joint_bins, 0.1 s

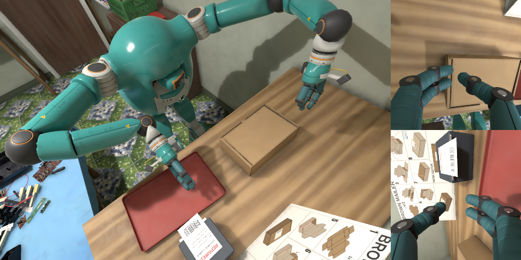R joints 110 81 -97 140 19 -74 -75, 550 -208 941, 88 1 -48, -48 -1 -88, 30, tips 0 -24 145, 12 23 146, -12 23 147. L joints 119 70 -80 78 -71 83 -55, 615 236 1004, 14 -21 -97, -2 -98 21, 7, tips 0 12 143, 12 -12 145, -12 -14 145. Torso joints 403. Base. Camera 778 -247 1523, -53 25 -81, 61 78 -16

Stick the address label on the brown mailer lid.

115 132 125 119 103 137 136 60 128 128 128 128 128 128 128 128 128 128 128 128 128 128 128 128 8 128 127 128 128 128 128 128 128 128 128 128 128 128
